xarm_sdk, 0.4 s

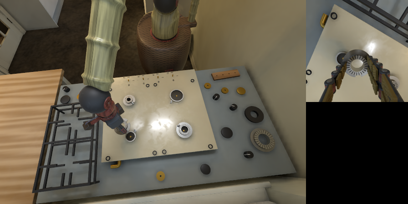R 581 -330 137, -1 0 -100, -89 -45 1, 52. Base. Camera 781 -193 747, -42 5 -91, 18 98 -4
arm.set_servo_cartesian([581.5, -329.6, 137.1, 179.5, 0.2, -63.1])
arm.set_gripper_position(333)
base.move(0.0, 0.0, 0.0)

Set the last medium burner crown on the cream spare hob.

arm.set_servo_cartesian([622.4, -304.8, 109.2, 180.0, -0.1, -51.4])
arm.set_gripper_position(271)
base.move(0.1, 0.0, 0.0)
